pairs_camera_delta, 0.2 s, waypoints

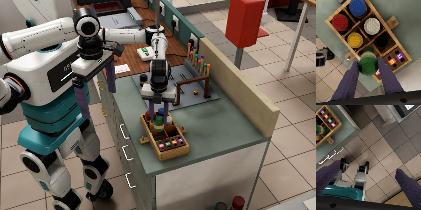R -179 -12 951, 1 76 64, -45 58 -68, 128. L 4 62 1297, 0 77 64, 98 11 -14, 43. Base. Camera 1024, -1 -76 -64

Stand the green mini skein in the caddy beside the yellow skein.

L: position x=+1 y=+16 z=+15 rotation rx=-0.4 ry=+0.2 rz=-0.2 grip=-6 | base forward=+0 left=+0 turn_left=+0.0
